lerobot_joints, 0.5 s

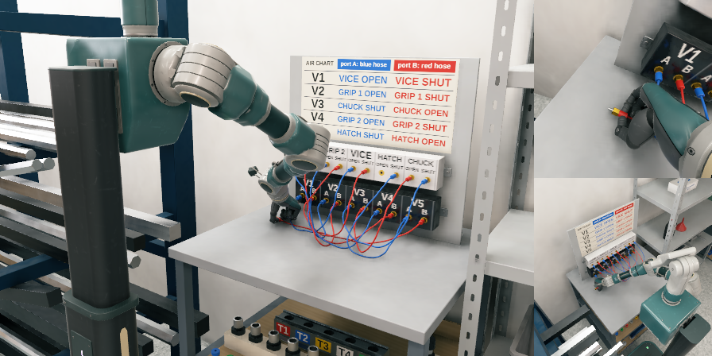R joints 59 13 -98 62 25 -39 96, 632 57 -5, 3 29 -96, 99 -11 0, 0, tips 18 35 106, 19 56 107, 6 44 67, -10 40 59, -21 39 54. Torso joints 866. Base. Camera -649 -842 562, 78 57 -26, 59 -80 0
{"j1.pos": 58.6, "j2.pos": 13.4, "j3.pos": -98.2, "j4.pos": 61.9, "j5.pos": 25.1, "j6.pos": -39.2, "j7.pos": 96.3, "grip.pos": 0, "thumb_x.pos": 17.7, "thumb_y.pos": 34.8, "thumb_z.pos": 105.5, "index_x.pos": 18.6, "index_y.pos": 55.9, "index_z.pos": 107.2, "middle_x.pos": 6.4, "middle_y.pos": 43.7, "middle_z.pos": 67.0, "ring_x.pos": -9.8, "ring_y.pos": 40.0, "ring_z.pos": 59.5, "little_x.pos": -21.1, "little_y.pos": 39.3, "little_z.pos": 53.7, "t1.pos": 866.5, "forward.pos": 0.0, "left.pos": 0.0, "turn_left.pos": 0.0}

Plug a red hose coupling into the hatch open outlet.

{"j1.pos": 62.3, "j2.pos": 16.7, "j3.pos": -96.6, "j4.pos": 71.4, "j5.pos": 27.2, "j6.pos": -48.6, "j7.pos": 99.6, "grip.pos": 0, "thumb_x.pos": 18.4, "thumb_y.pos": 42.0, "thumb_z.pos": 102.3, "index_x.pos": 20.2, "index_y.pos": 48.2, "index_z.pos": 104.0, "middle_x.pos": 6.4, "middle_y.pos": 44.7, "middle_z.pos": 62.7, "ring_x.pos": -9.8, "ring_y.pos": 41.4, "ring_z.pos": 56.7, "little_x.pos": -21.0, "little_y.pos": 40.2, "little_z.pos": 52.1, "t1.pos": 867.4, "forward.pos": 0.1, "left.pos": 0.1, "turn_left.pos": 0.0}
